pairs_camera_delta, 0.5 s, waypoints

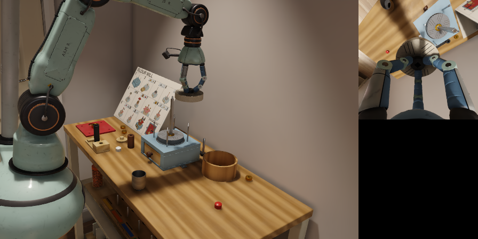R 37 -114 1156, -5 93 35, 51 -28 82, 25, tips 0 -21 146, 17 10 146, -18 10 146. Base. Camera 641, 5 -93 -36

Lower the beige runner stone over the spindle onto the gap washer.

position x=-1 y=-26 z=+95 rotation rx=+0.9 ry=-2.0 rz=-0.9 grip=-15 thumb thumb_x=+0 thumb_y=+23 thumb_z=-12 index index_x=-29 index_y=-17 index_z=-20 middle middle_x=+29 middle_y=-16 middle_z=-19 | base forward=+0 left=+0 turn_left=+0.0
